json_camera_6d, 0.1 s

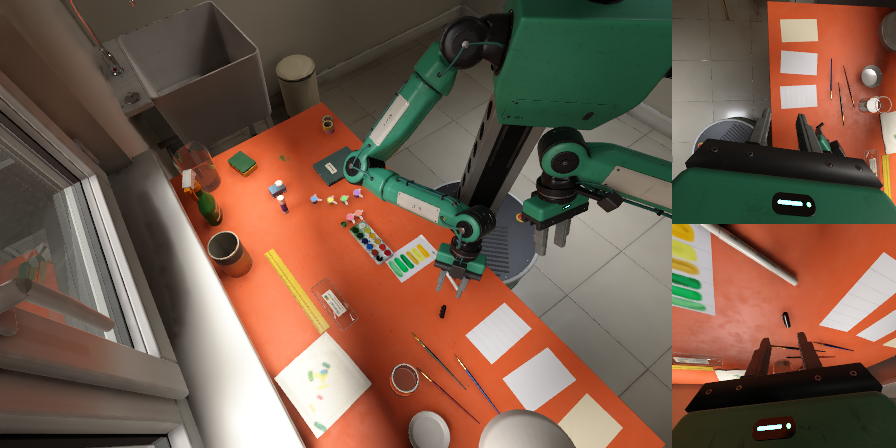R 294 169 904, -9 81 57, 91 30 -28, 40. L 443 43 720, 23 81 54, -92 36 -14, 37. Camera 970, -8 -51 -85
{"right": {"position": [0.294, 0.169, 0.904], "rotation": [0.401, -0.498, 0.769, 0.912, 0.296, -0.284], "gripper": 0.040}, "left": {"position": [0.443, 0.043, 0.720], "rotation": [0.304, 0.467, -0.830, -0.923, 0.360, -0.136], "gripper": 0.037}}

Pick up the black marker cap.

{"right": {"position": [0.298, 0.173, 0.904], "rotation": [0.381, -0.509, 0.772, 0.920, 0.290, -0.263], "gripper": 0.040}, "left": {"position": [0.443, 0.043, 0.720], "rotation": [0.318, 0.462, -0.828, -0.915, 0.378, -0.141], "gripper": 0.037}}
